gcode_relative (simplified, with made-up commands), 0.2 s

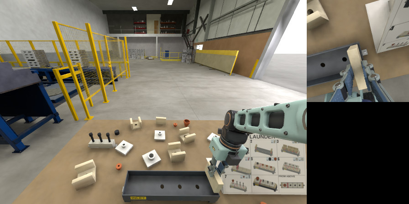R 272 -141 163, -1 0 -100, -1 -100 0, 21. Base. Camera 12 135 651, 89 0 -46, 0 -100 0

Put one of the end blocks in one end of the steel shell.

G91 G1 X-1.0 Y0.0 Z-4.9 A0.0 B0.0 C0.0 S11.7
